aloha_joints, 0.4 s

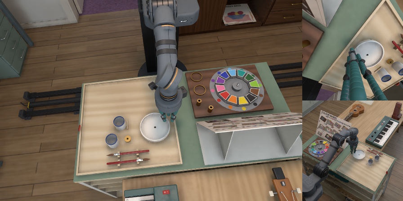R joints 11 -8 50 68 -20 73 -104, 680 -49 53, 0 0 -100, 99 -16 0, 23. Torso joints 688. Base. Camera 1062 -107 880, -50 -1 -87, 10 99 -7
[0.186, -0.141, 0.867, 1.182, -0.354, 1.282, -1.809, 0.18, 0.688, 0.000, 0.000, 0.000]

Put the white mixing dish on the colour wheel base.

[0.187, -0.141, 0.871, 1.184, -0.351, 1.274, -1.808, 0.18, 0.688, 0.000, 0.000, 0.000]
